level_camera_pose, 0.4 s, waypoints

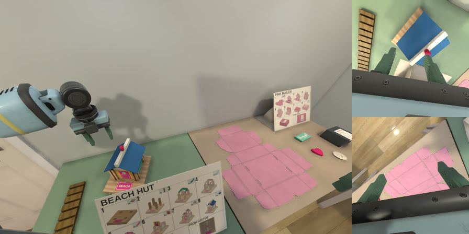R 489 329 124, 1 100 1, -100 1 10, 110. L -312 379 332, 0 100 1, 89 0 45, 60. Base. Head 5 38. Camera 662, 0 62 79, 100 0 0
R622582281501600501400501510110 L422595333500600501589500545060 B500500500 E500500

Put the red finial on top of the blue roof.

L401595329500600500589500545060
